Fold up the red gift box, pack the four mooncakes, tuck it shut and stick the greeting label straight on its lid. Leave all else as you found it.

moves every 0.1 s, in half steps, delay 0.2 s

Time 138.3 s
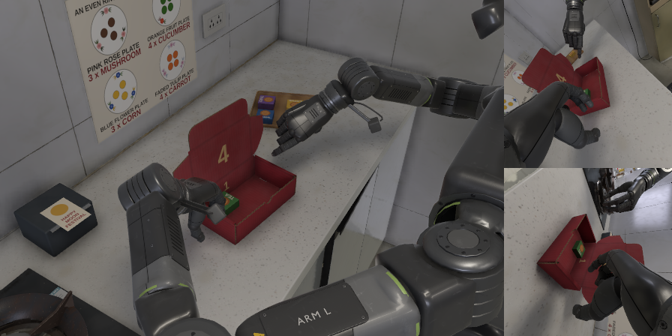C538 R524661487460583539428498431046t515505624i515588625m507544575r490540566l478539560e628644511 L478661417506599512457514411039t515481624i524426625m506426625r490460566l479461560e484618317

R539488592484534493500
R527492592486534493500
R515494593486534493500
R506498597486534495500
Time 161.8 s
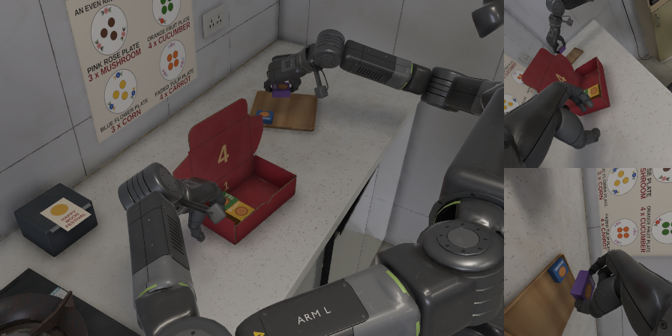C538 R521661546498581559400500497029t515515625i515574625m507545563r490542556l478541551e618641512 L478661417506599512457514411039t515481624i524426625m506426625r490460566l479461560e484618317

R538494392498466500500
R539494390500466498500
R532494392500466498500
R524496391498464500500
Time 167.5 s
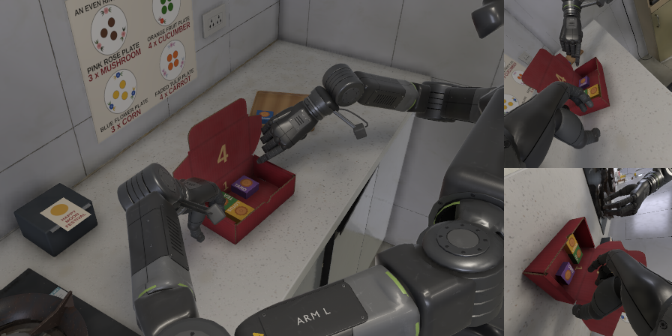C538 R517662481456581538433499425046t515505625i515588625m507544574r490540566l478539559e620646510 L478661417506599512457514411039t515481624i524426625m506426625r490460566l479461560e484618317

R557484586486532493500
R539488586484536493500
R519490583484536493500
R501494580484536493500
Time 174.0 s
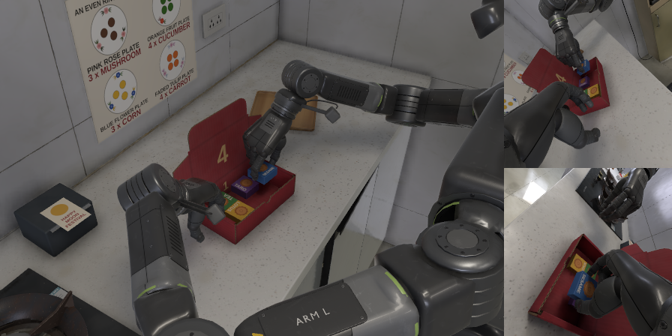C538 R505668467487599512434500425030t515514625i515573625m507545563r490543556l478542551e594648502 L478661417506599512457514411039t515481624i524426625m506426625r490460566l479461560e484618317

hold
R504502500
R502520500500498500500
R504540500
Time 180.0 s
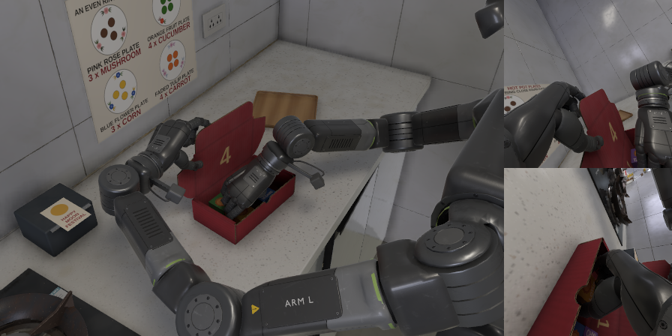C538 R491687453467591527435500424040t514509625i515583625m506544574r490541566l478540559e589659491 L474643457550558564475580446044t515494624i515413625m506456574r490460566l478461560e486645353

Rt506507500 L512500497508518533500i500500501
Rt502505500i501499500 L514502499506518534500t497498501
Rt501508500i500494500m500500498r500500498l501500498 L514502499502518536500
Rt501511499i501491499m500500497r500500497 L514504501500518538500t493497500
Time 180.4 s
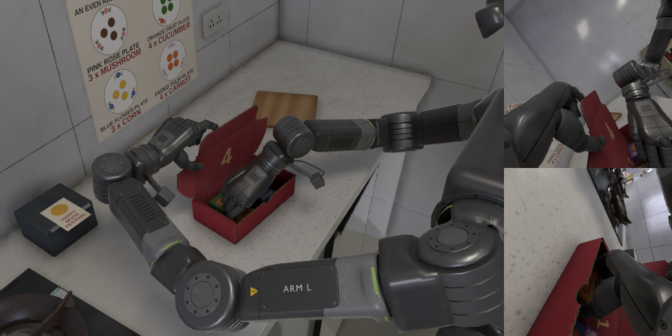C538 R491687453467591527436499423040t514509624i515583626m506544574r490541566l478540559e589659491 L476643456547565560450575458046t520496624i513412625m506456574r490460566l478461560e486640360

Rt502510500i502494500m500500497l501501497 L516506503496516540500t494492500i503506500m500500499r500500499l500500499
Rt503507500i502497500m500500497r500500497 L516510507492514540500t494485499i503515500m500500497r500500497l501500498
Rt504504500i502500500m500500497r500500497l500500498 L516512509490510539500t495477498i504523499l501500497e488466499
Rt504503500r500501498l500500498 L515514511488508541500t494483498i503518499m500500497r500500497e488466499
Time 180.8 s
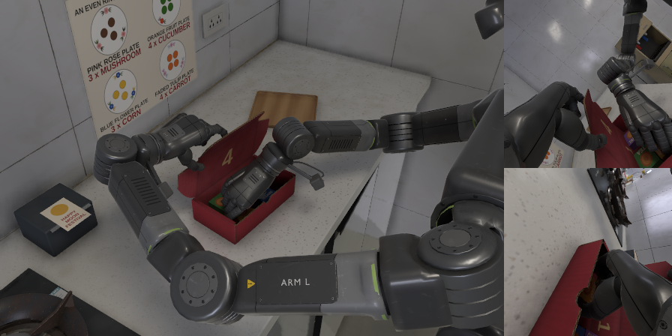C538 R491688452467591526436499423037t511510624i513580625m506544571r490541563l479540557e589659491 L478644454537575555431562463044t522493625i513412625m506456574r490460566l478461559e484637361

Rt504502501i502501501l500500499 L512518509484506541500t494496500i503509500m500500497r500500497l501500497
Rt504501501m500500501r500500501l500500501 L509518511480504537500t494495500i502510499m500500497r500500497
Ri502501501m500500502r500499502l500499502 L504516506476498535500t495496500i502507500m500500497r500500497l500500498
Rt504500500m500500503r500499502 L498512500474492531500t496497500i502505500m500500497l500499498
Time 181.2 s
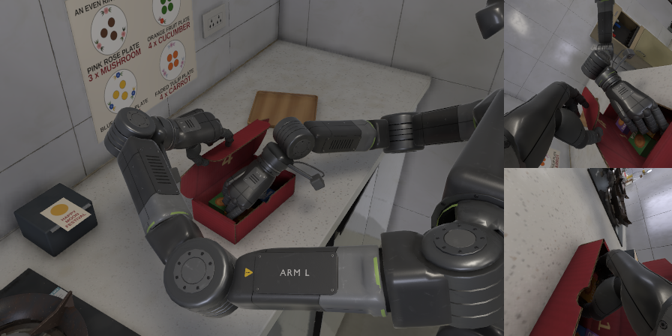C538 R491688452467591526436499423036t511511624i513580625m506544569r490541561l479540555e589659491 L480646455516588546415536462028t520482624i514422625m506456569r490460561l479461555e482630361

Ri502502500r500500502l500499502 L489506489474488529500t496498499i502503500r500499499l500499499
L481500483472486526500i502503500m501500500l500499501
Rt504499501m500500501 L475498481475494525500t497500500i501504500m500500502r500499502l500500502
Rr500500501 L471500484477504521500t499510500i501495500m500500503l500500502
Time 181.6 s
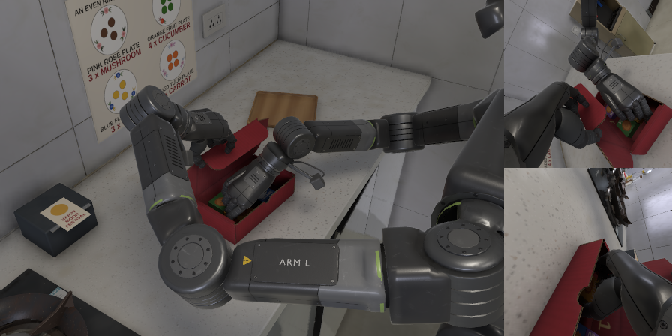C538 R491688453467591526436499423036t511512623i513582625m506544572r490541564l478539558e589659491 L479647453496595530413511451028t516481624i514420625m506456567r490459559l479460554e481623360

Rm500500501l501500501 L466502492481516517500t499508500i500497500m500500506r500501505l500501504
Ri502501501 L468506500485528509500t500510500i501494500m500500506r500501505l500501504e509466547
L472510504492536502500r500501503e513470553
L474510504498538494500r500500502e517480557
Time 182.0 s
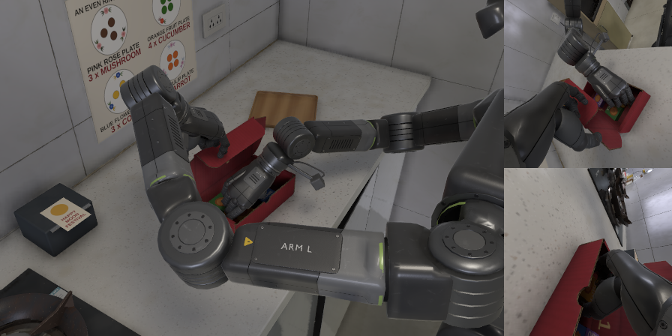C538 R491688453467591527436499423036t511512624i513582625m506544572r490541564l479539558e589659491 L473647450487597519410496457039t515489624i514412625m507457571r491460563l478461557e481618364

L478510503500530494500i502504500
Li502506501
Rm500500501 Li502508501
Li501509501
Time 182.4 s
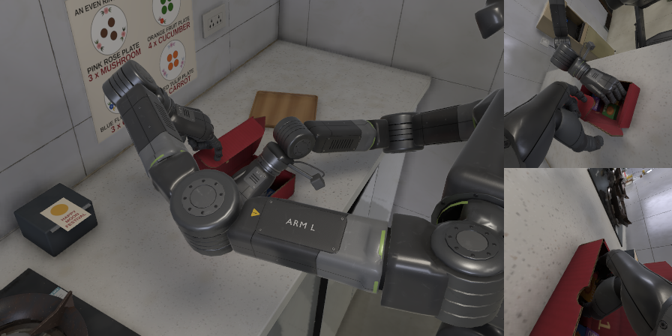C538 R491688453467591526436499423036t511512624i513582625m506544573r490541565l479539559e589659491 L470647451495598521402499480047t515494624i515407625m506456574r491460566l478461559e484613375

Rr500500501 Li501509501
L496506502500500500500i501509501
Li501509500
Li501508500
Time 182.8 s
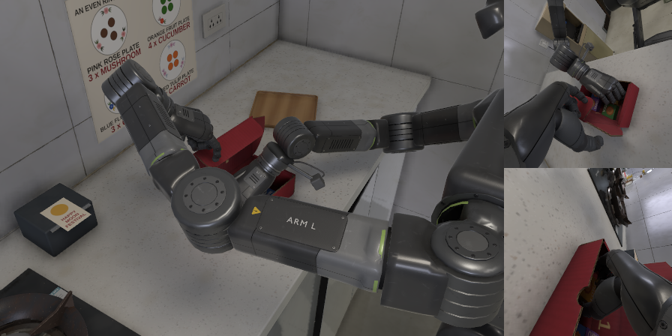C538 R491688453467591526436499423036t511512624i513582625m506544573r490541565l479539559e589659491 L470647451495598521402499480045t515494624i515411625m506456574r491460566l478461559e484613375

Li501507500
hold
hold
R506496504
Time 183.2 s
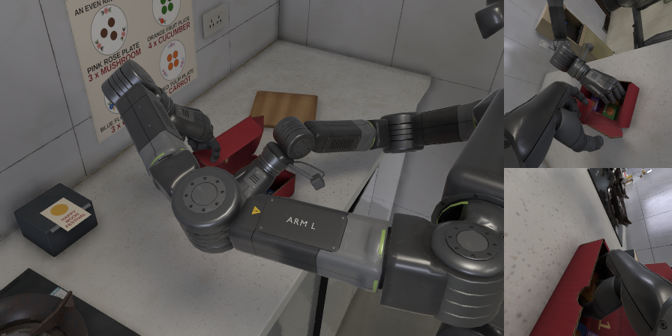C538 R491688453467591526436499423036t511512624i513581625m506544573r490541565l479539559e589659491 L470648451495598521402499480043t515494624i515414625m506456574r491460566l478461559e484613375

R510462501500500496500t504498500i502502500 Li501504501
R521426489506500506500t503496500i502502500 L496504500i501503501
R539408482511500515500t500496500i500504500m500500501l500500501
R559406489507500512500t500496500r500500501 Li500503500
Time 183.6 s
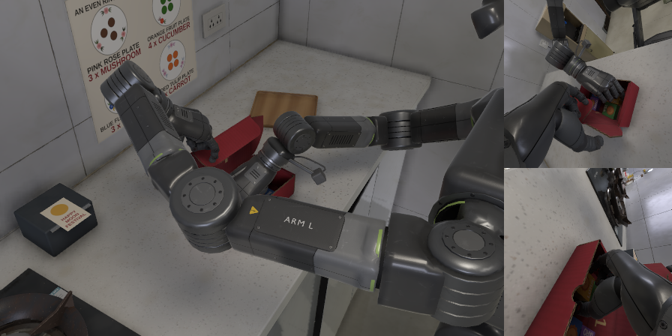C538 R492683453468591527436500423038t515510624i515583625m506544573r490541565l479539559e589658492 L469648451495598520402500480043t515494624i515414626m506456574r491460566l478461559e484613375

R568412506500498506500i500502500
R571422526492496500500
R568426540488492495500
R551432553491482489500
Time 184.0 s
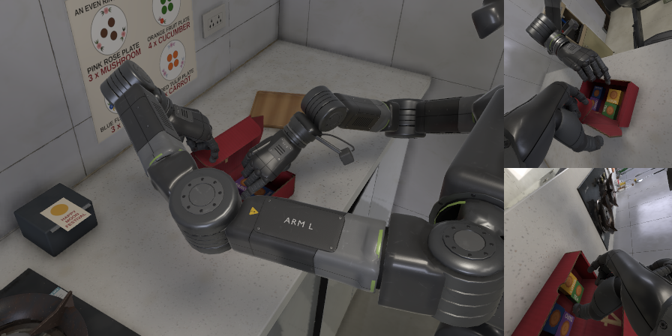C538 R506663453461588528437497423044t515506624i515587625m506544574r490541566l479539560e595652500 L469648451495598521402499480044t515494624i515414626m506456574r491460566l478461559e484613375

R532436562495472484500 Li500502500
R516440567497466482500
R506446566499466482500
R500452566499466484500 Li501501500
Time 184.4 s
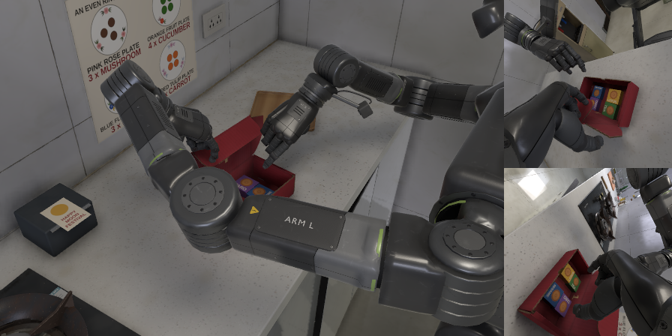C538 R513651463465592519448498415044t515506624i515587625m506544574r490541566l479539560e600644507 L469648451495598520402499480043t515494624i515414626m506456574r491460566l478461559e484613375

R494456564499466486500
R484470561499466486500
R470484560499464486500 Li500501500
R456500560499464488500
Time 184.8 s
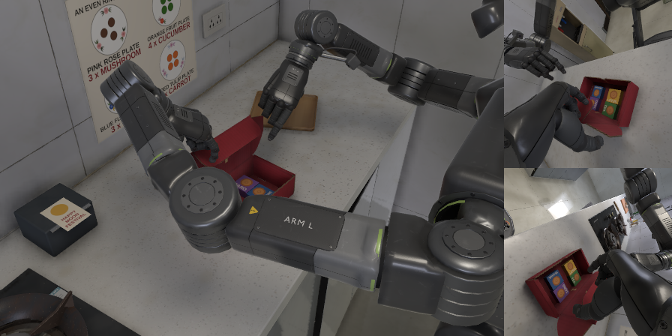C538 R513642477471595510471501404044t515506624i515587625m506544574r490541566l479539560e596634509 L469648451495598520402499480044t515494624i516414625m506456574r491460566l478461559e484613375

R451512555499466490500
R461530542498474492500
R476544527498484496500 L500502500500498498500i500501500
R489538513490496495500 L500506502499500490500i500501500
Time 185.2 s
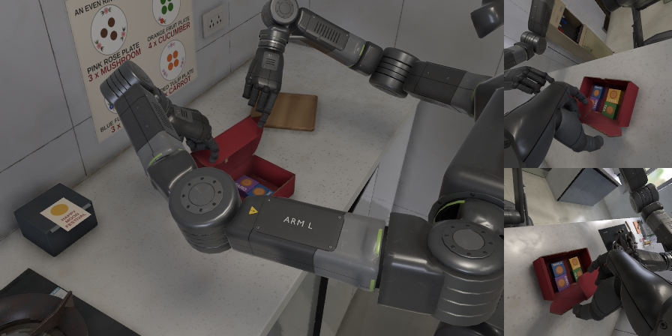C538 R504644489479598501498500400044t515506624i515587625m506544574r490541566l479539560e580625503 L469648451495598520402499480044t515494624i515413625m506456574r491460566l478461559e484613375

R496524504480506493500 L500512506497500480500
R496514498480514493500 L502516506497492478500
R496514498484518491500 L502514506495486482500
R498508496492514494500 L502510502497490490500
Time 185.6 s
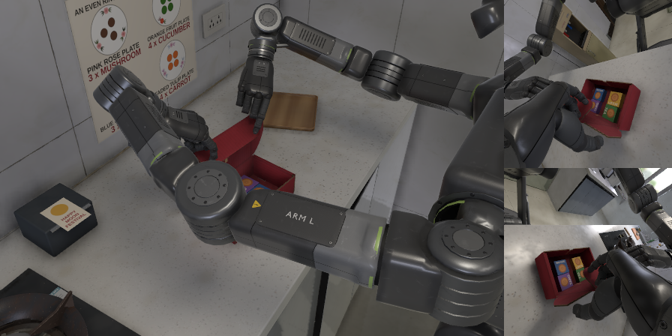C538 R502650491482598491497491400044t515506624i515587625m506544574r490541566l479539560e578626501 L469649451505598519402509480044t515494624i515414625m506456574r491460566l478461559e486613379

hold
R502500498500502500500 L504500498500498500500i499499500
Li499499501
Rt501501500
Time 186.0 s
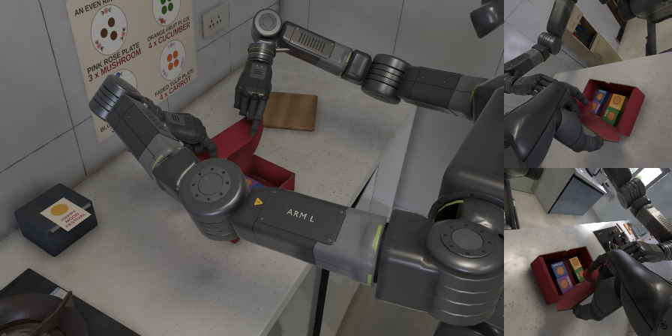C538 R502651490485598488489486402045t515506624i515587625m506544574r490541566l479539560e578628501 L469651452510598517405514474044t515494624i515414625m506456574r491460566l478461559e487615382

hold
R500502496502510496500t501501501 L504502500496490502500
R498506494507522490500 L506506502490478503500
R499506490507528488500 L510508501488470505500i500499499
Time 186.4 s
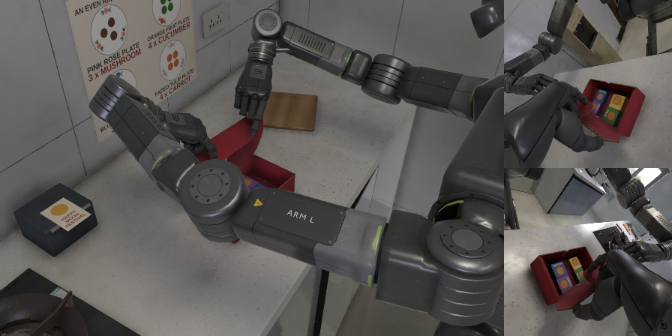C538 R502651490485598488487486402045t515506624i515587625m506544574r490541566l479539560e578629501 L469651452509598517405514471044t515494624i515413626m506456574r491460566l478461559e487615381

R503504486507530490500t500499500i499500500 L512504497488468505500
R505502484505532490500t501503500i500495500m500500499r500500499l500500499 L514502495490468503500
R505500486502530492500t501509500i500490500m500500497r500500497l500500498e523506511 L516500497492468502500e486504461
R503498486500530494500t502515500i500486500l501500497 L516500499494468498500t502499500
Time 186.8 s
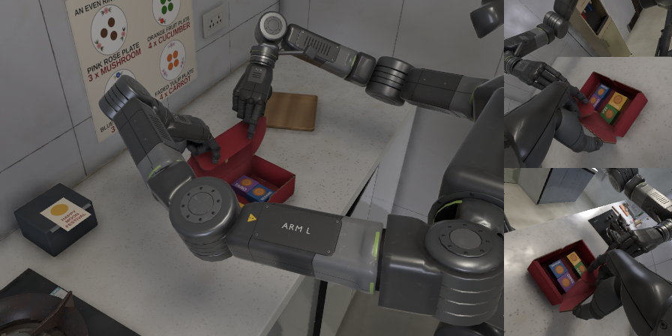C538 R502652488491600495466492406046t513505625i516587625m506544574r490541566l479539560e582631503 L471652452503600509413507451045t513495624i515412625m506456574r491460566l478461559e483618373

R503498484498530494500t502512500i500489500m500500497r500500497 L516498499494470496500
R499498482496528494500m500500497r500500497l501501497 L518496503496472494500t504496501
R497496482494524496500t502506499i499498499m500500497 L520496505496476494500i499500500
R493492482492522498500t502504500i499502500m500500497r500500497l500500498 L517494509498478492500t505493501
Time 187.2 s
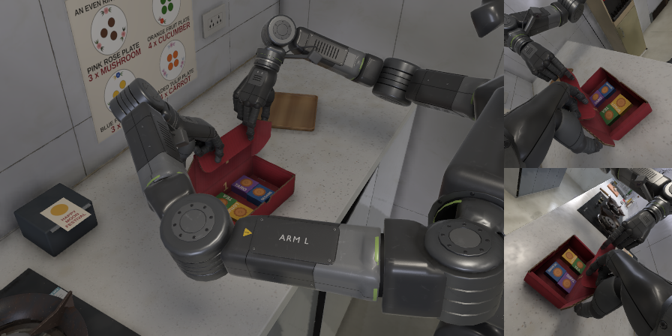C538 R502653486496600495447494415035t513510625i516576626m506544570r490540562l479539556e586633505 L474653452504600505426507433048t513498624i515412625m506456574r491460566l478461559e481619366

R491490481490518499500t501502500i499505500m500500497r499501498l500501498 L515492513501482490500i499500500
R489488481488514499500t501502500m500500499r499501499l500501500 L515490515501486488500t504491500
R487488481488510499500t501502500i499504500m500500502r500500501l500500501 L515488517501490488500
R485488485488506499500m500500503r500500502l500499502 L513488519501492488500t503492500
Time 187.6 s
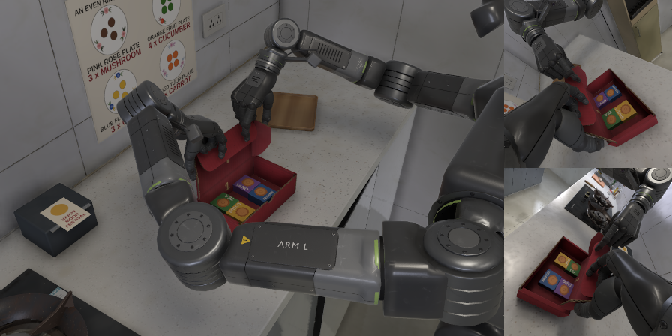C538 R501652482496599489436489424038t513508624i516578625m506544567r490541560l479540554e587634504 L477652454510599505436511424046t515496624i515414625m506456574r491460566l478461559e481620364

R483488487488502497500t502503500m500500503r500500503l500499502 L511488521501496490500
R487490489i500502500m500500502l500500502 L509490515500500492500i499498500
R494492492496500500500i500502500m500500502r500500502 Lt501494500
Rm500500502l501500502
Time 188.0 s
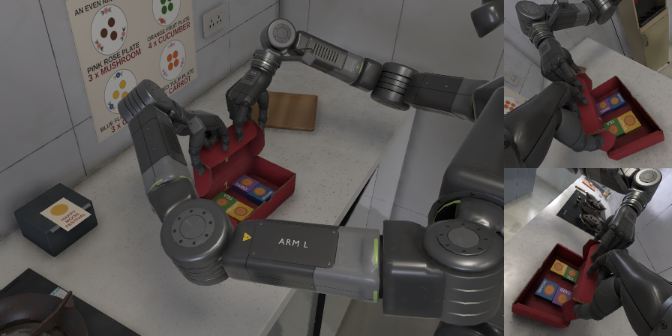C538 R498650480498598482434485427042t513505624i515580625m506544570r490541562l478539556e585634503 L479650457517598506439515422044t517494624i515413625m506456574r491460566l478461559e482620367

Rr500499501 Lt500492500
hold
R504498494498496500500m500500501r500500501 L506498498500500498500t500492500
R515502487490488497500 L513500491500504494500t500492500
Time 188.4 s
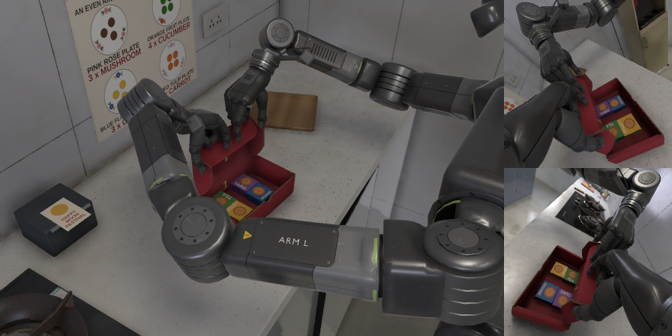C538 R498650480498598481433485427044t514503624i515581625m506544572r490540564l479539558e584634503 L479650457518598506439516422045t516495624i514412625m506456574r491460566l478461559e482620368

R527508480484480497500t501505500i500504500m500500502r500500502l500500501 L521502481499506490500i501500500
R532514474486480497500t501504500i500506500 L525506477499508488500t500492500i501501500
R532516474494484500500t501505501 L527508478501510490500e499510488
R532520474502488504500 L527512478500512494500
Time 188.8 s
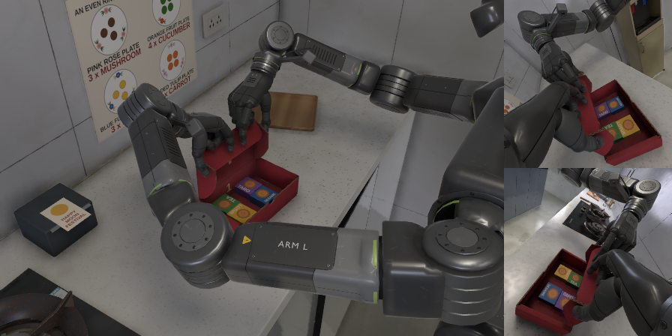C538 R502651476502597474441480422046t514503624i515585625m506544574r490540566l479539559e585637502 L483651454524597504438519424045t515494624i515412625m506456574r491460566l478461559e482623366

R534522474506490508500t501507501 L527514480502512498500
R532530474511492515500 L529518480506510504500
R531536476515494519500t502508500 L529520482509508513500t502492500
R531542476521496523500t503509500 L527524484513506517500t503492500
